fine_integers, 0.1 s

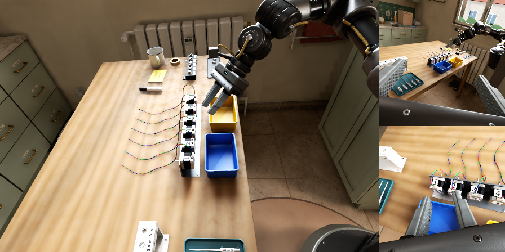R 285 -646 213, 69 -13 -71, -26 -96 -9, 33. L 388 68 385, -4 -100 -7, -100 4 -2, 110. Camera 600 -252 664, -36 -59 -72, -79 60 -11
28534,-64611,21311,28527,-4376,11887,3322,38836,6811,38522,12194,-12967,11638,11000

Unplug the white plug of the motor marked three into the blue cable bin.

27981,-66369,19499,28164,-6284,10326,2622,38828,6848,38525,12189,-12969,11641,11000
